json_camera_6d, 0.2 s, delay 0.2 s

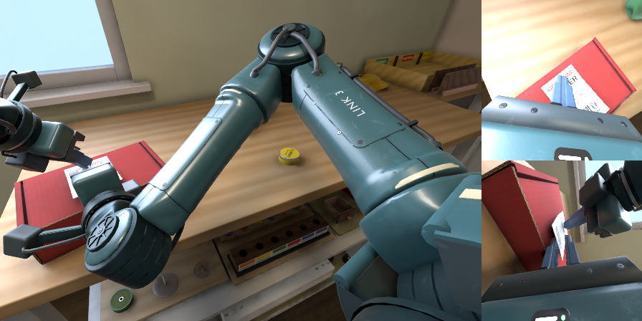R -238 40 391, -62 -22 75, -16 -90 -40, 14. L -299 2 450, 10 33 94, 98 10 -14, 0. Base. Head -37 36. Camera 349, 0 -81 -58
{"right": {"position": [-0.238, 0.040, 0.391], "rotation": [-0.767, 0.371, -0.523, -0.163, -0.902, -0.400], "gripper": 0.014}, "left": {"position": [-0.299, 0.002, 0.450], "rotation": [0.146, -0.936, 0.319, 0.984, 0.105, -0.142], "gripper": 0.000}, "base": [0.000, 0.000, 0.000], "head": [-0.648, 0.621]}

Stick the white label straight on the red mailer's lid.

{"right": {"position": [-0.198, 0.035, 0.371], "rotation": [-0.767, 0.374, -0.521, -0.234, -0.920, -0.316], "gripper": 0.054}, "left": {"position": [-0.302, -0.001, 0.450], "rotation": [0.145, -0.935, 0.323, 0.985, 0.105, -0.138], "gripper": 0.000}, "base": [0.000, 0.000, 0.000], "head": [-0.648, 0.621]}
